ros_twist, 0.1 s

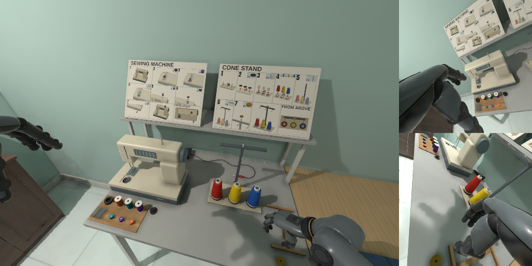R 376 -294 114, 0 2 -100, 85 52 1, 44, tips 17 17 123, 26 77 125, 6 76 124, -13 40 66. L 359 299 518, 6 -4 -100, -100 -7 -5, 96, tips 17 13 122, 29 -106 123, 6 -107 125, -18 -107 121. Base. Head -3 34. Camera 138 -5 729, 83 -4 -56, -5 -100 0

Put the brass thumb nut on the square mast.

right_twist: {linear: {x: -0.115, y: -0.059, z: -0.165}, angular: {x: -0.08, y: -0.01, z: 0.57}}
right_gripper: {position: 0.044}
right_thumb: {thumb_x: 0.000, thumb_y: 0.000, thumb_z: 0.000}
right_index: {index_x: 0.000, index_y: 0.000, index_z: 0.000}
right_middle: {middle_x: 0.000, middle_y: 0.000, middle_z: 0.000}
right_ring: {ring_x: 0.000, ring_y: 0.000, ring_z: 0.000}
left_twist: {linear: {x: 0.000, y: 0.000, z: 0.000}, angular: {x: 0.00, y: 0.00, z: 0.00}}
left_gripper: {position: 0.096}
left_thumb: {thumb_x: 0.000, thumb_y: 0.000, thumb_z: 0.000}
left_index: {index_x: 0.000, index_y: 0.000, index_z: 0.000}
left_middle: {middle_x: 0.000, middle_y: 0.000, middle_z: 0.000}
left_ring: {ring_x: 0.000, ring_y: 0.000, ring_z: 0.000}
cmd_vel: {linear: {x: 0.000, y: 0.000}, angular: {z: 0.00}}
head: {pan: 0.00, tilt: 0.00}
